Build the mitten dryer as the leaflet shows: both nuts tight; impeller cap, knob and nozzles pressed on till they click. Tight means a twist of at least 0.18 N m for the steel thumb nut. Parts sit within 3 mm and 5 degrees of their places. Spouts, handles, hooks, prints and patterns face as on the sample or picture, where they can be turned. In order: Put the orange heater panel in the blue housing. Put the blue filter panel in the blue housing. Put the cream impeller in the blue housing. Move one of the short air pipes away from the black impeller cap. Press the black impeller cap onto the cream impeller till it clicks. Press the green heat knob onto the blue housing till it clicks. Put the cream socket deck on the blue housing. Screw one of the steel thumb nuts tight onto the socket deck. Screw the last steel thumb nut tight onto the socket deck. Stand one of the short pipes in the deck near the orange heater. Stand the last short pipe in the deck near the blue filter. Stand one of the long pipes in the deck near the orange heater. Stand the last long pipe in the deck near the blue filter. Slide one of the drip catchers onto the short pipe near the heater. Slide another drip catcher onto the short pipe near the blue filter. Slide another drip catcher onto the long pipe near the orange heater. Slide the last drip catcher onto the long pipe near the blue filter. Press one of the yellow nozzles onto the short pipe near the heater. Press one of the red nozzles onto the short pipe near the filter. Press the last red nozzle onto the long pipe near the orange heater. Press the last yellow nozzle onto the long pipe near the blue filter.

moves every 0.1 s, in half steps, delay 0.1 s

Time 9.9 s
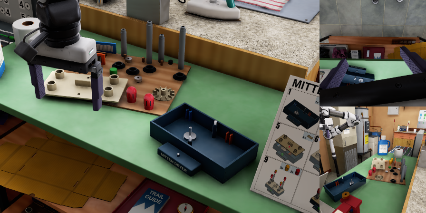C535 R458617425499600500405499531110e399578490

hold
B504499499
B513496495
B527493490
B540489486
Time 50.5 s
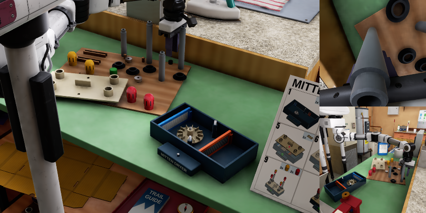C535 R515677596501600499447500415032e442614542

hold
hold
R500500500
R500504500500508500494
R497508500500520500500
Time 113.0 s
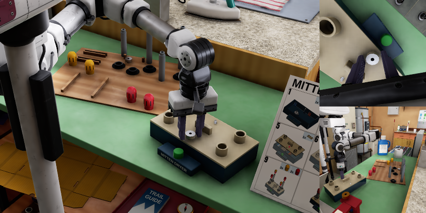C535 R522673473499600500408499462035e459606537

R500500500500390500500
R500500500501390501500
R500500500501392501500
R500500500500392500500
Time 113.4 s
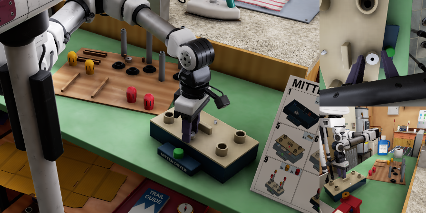C535 R522673473499600500462499408035e459603536

R500498500501390499500
R499500501501390499500
R500500500500390500500
R500500500500390500500
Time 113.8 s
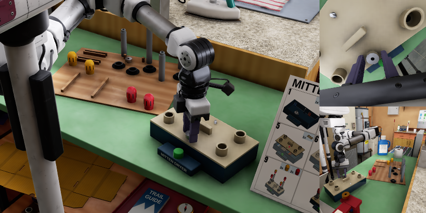C535 R522673473499600500538500408035e459600536

R500498500500390500500
R500500500500390500500
R500500500500390500500
R500500500501390501500
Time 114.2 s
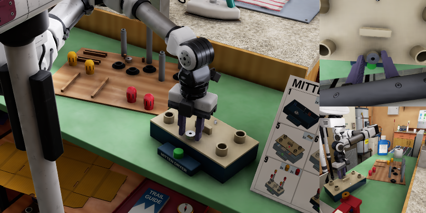C535 R522673473499600500592501462035e459596535

R500500500501390501500
R501500501500398500500e502474489
R500500500500434500500
R500498500500474500500
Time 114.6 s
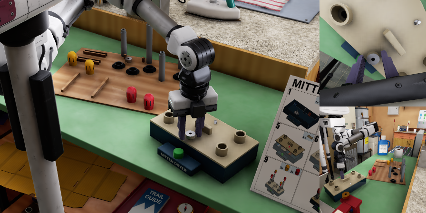C535 R522673473499600500593501537035e460591533

hold
R500500500
R500500500500500500465
hold
R500500500
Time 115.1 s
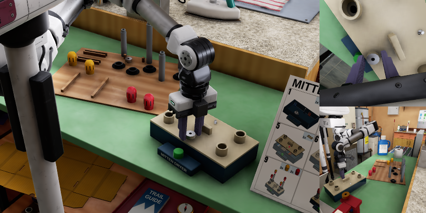C535 R522673473499600500588501548035e460590533

hold
hold
hold
R500500500500508500500
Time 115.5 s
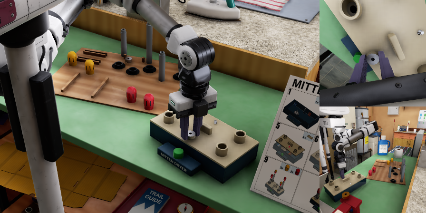C535 R523673473499600500588501548025e460590533

R500500500500544500500
R499500499500584500500
R499502499500606500500
R499502499500610500500
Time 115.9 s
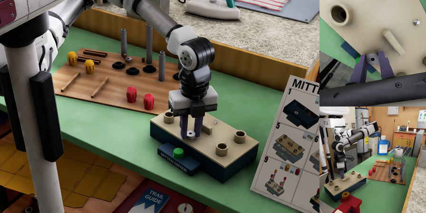C535 R523673473499600500598501520025e460591533

R499502499499610501500e499530510
R499502499499610501500
R499502499499610501500
R499502499499610501500
